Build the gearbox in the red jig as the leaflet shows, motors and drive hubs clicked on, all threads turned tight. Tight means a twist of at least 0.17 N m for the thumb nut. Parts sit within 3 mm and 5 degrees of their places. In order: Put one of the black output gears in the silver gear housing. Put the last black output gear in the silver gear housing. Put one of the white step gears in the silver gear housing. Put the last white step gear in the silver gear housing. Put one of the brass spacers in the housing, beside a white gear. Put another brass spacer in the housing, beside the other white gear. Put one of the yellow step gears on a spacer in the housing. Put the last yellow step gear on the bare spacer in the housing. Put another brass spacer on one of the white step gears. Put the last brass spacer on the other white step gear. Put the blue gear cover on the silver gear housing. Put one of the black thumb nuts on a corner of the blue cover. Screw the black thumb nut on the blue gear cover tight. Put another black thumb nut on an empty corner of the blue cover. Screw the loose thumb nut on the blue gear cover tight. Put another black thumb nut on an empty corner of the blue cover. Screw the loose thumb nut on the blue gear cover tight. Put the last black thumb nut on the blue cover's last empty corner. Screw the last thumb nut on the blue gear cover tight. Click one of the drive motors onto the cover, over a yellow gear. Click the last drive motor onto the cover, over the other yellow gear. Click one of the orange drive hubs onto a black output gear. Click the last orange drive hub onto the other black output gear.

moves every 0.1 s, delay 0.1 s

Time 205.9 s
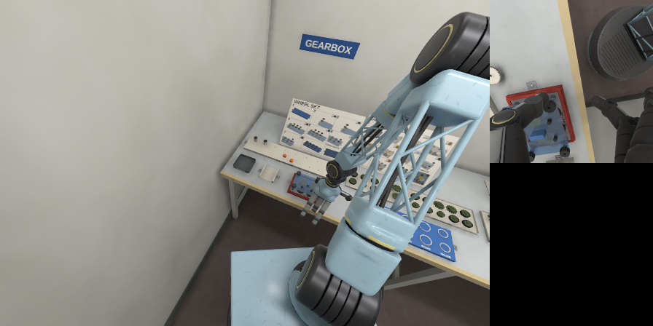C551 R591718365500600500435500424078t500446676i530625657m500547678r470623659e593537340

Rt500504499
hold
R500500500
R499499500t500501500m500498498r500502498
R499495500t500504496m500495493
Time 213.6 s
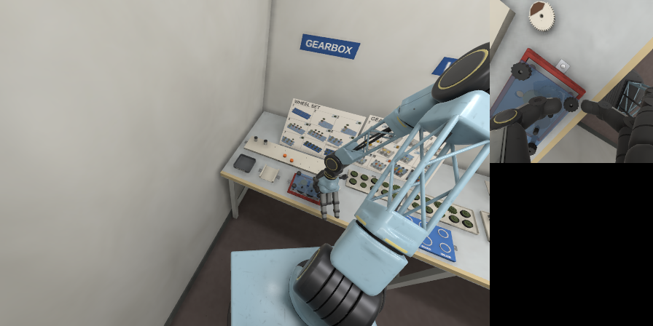C551 R594723377501600496517496401031t500472657i530625657m500526660r470622660e612548338

R500499500501499500500t500505500m500496500
R500500499501498500500
R500500499m500496500
Rt500498500m500496500
Rm500496500
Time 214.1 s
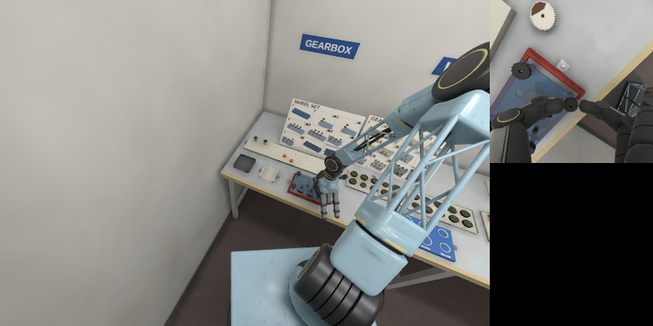C551 R594723377501600497518497402024t500476658i530625657m500522660r470621660e611548338

Rm500499500
Rt500505498i500498501m500493497r500502498
Rt500511495i500495504m500484491r500499501
Rt500516493i500492506m500478487r500495504
Ri500492506r500493506
R500499500500505500500t500514493i500492506m500478488r500492506
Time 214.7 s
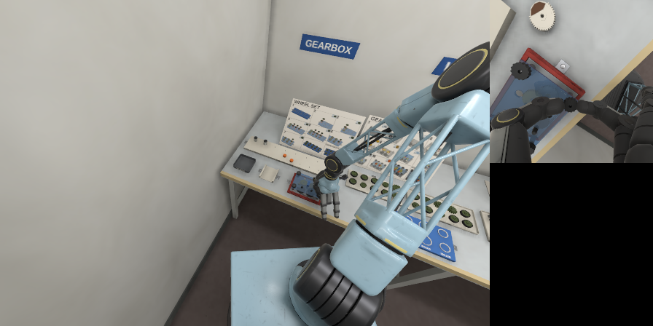C551 R594723377501600497518497402018t500477657i530620660m500518658r470619662e611548338

R500499500500512500500i500492506r500493505
R500500500500522500500i500492505r500495503
R499500500500529500500t500514493i500492505
R499500500500532500500i500492505r500501499
R499500500500532500500i500492505
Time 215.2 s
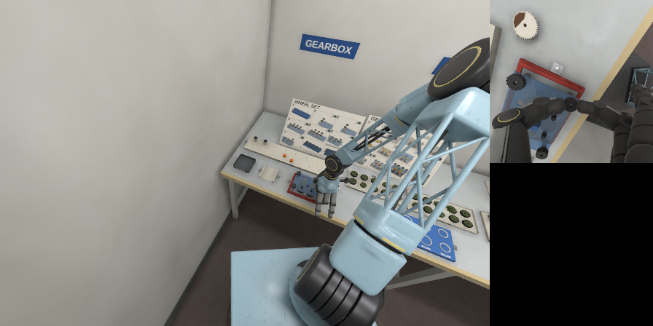C551 R594723377500600497490497401017t500478657i530608669m500518659r470605672e609547339

R500500500500533500500i500492505
R500500500500531500500i500492504
R500500500500520500500
R500500500500508500500
hold
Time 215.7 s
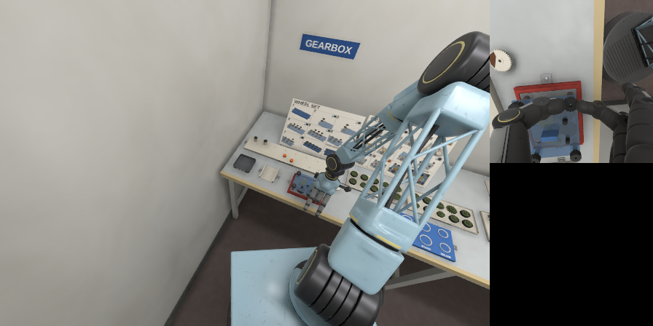C551 R594723377498600498444497417017t500478657i530598675m500518659r470603673e604545341

hold
R500500500500506500500
R500500500500511500500
R500501500500516499500
R500501500500517499500
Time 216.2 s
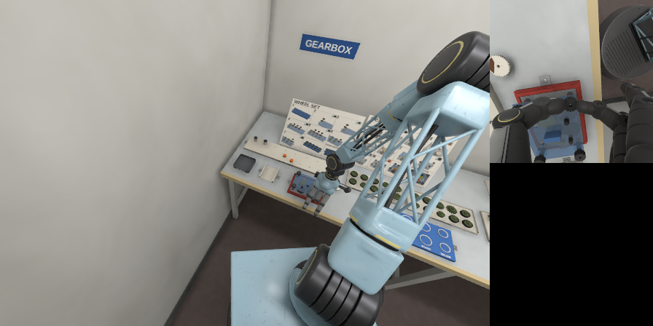C551 R594723377498600497438496421017t500478657i530596676m500518659r470603673e603545342

R500500500500512500500
hold
hold
hold
Rt500511495i500499500m500483492r500504498
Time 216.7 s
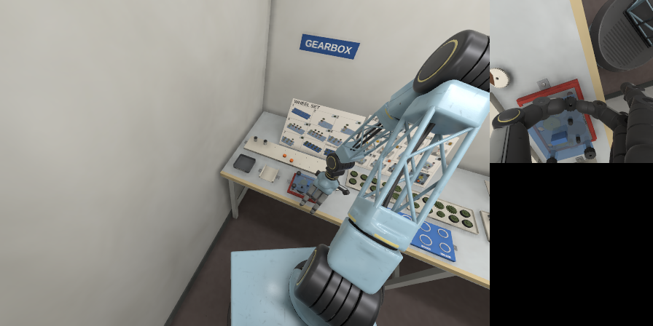C551 R594723377497600497426496433017t500478657i530596676m500518659r470603673e602545342

R500501500500499500500t500504498m500494497r500501499
Rt500499500i500501500m500499500r500501500
Ri500501500m500501500r500499501
R500501500t500499500r500496503
Rt500499500m500501500
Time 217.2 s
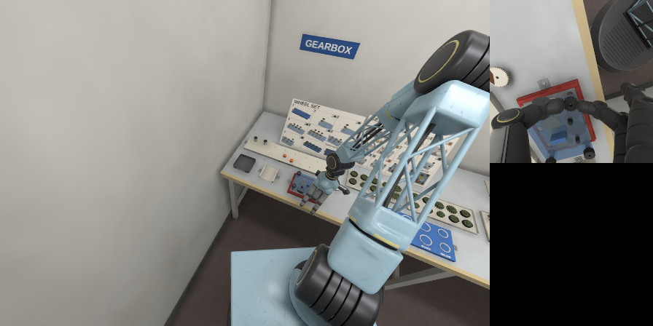C551 R594723377497600497427496432020t500476657i530596676m500519659r470604673e602545342

Rt500497500i500503498m500503500r500502499
R500499500t500492501i500512494m500507500r500510494
R500494500t500488501i500517490m500512501r500512492
R499489501t500492501i500519488m500509501r500516489
R496487505t500497500i500515490m500505500r500510493
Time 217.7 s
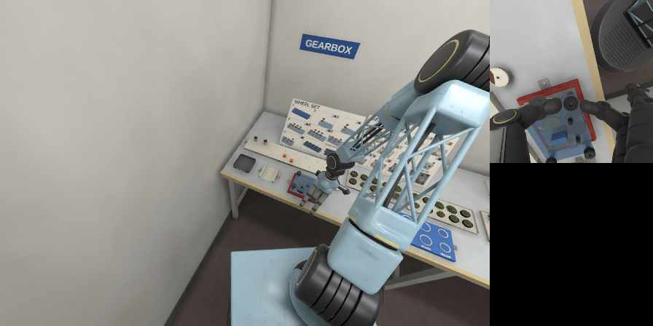C551 R594722377497600497426496432033t500470658i530606671m500526659r470608670e602544342

R492489513i500512491m500501500r500511491
R484492527i500508494r500508493
R476496539500501500500r500505496
R470499549i500502498
R467500553i500502498r500505496
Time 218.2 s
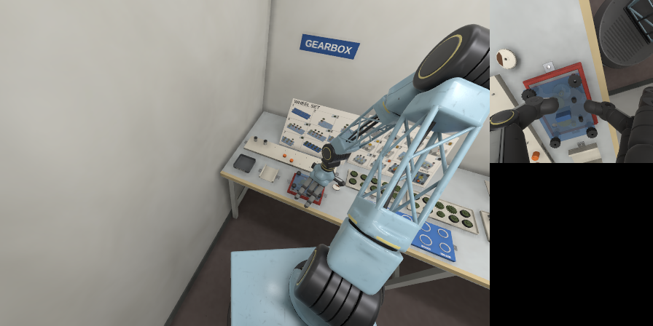C551 R588717387497600498426496433041t500467657i530623658m500531660r470620661e599543343

R466500555500501501500
R466500555
R466500556500501501500e481520527
R466500555r500502498e479521527
R465500555500501500500
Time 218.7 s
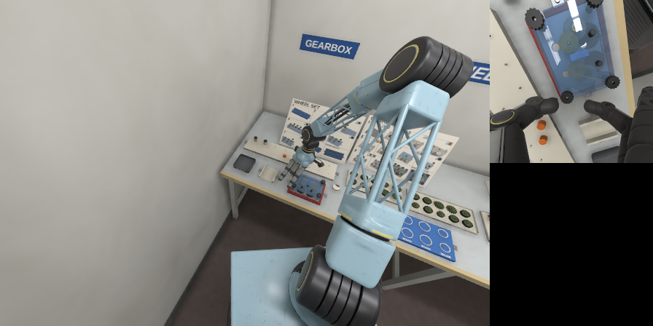C551 R571717415496600496425495434041t500467658i530622659m500531660r470623659e591552356

R466501555500501500500
R466501555r500503497
R466501555
R466500555501501501500
R466500555
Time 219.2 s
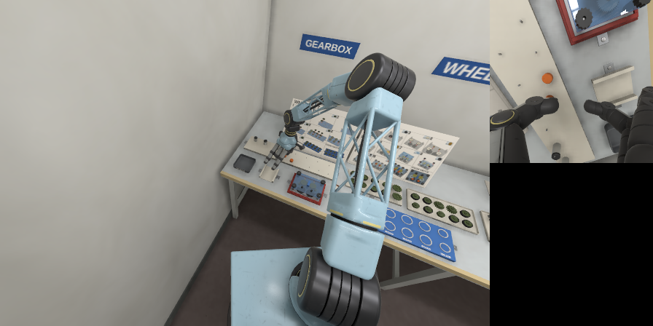C551 R553717443496600495424494435041t500467658i530622659m500531660r470623659e581566369

R466500555500501500500
R467501554500501500500
R470502549
R475502541
R482502529
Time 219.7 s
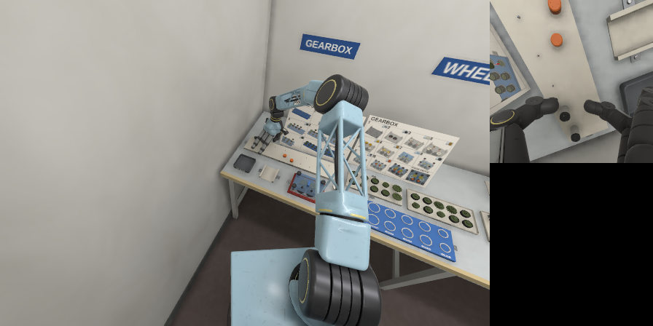C551 R536717470495600494423492437041t500467658i530623659m500531660r470622659e568586381

R488504519501501500500
R495505509
R497504504
hold
hold
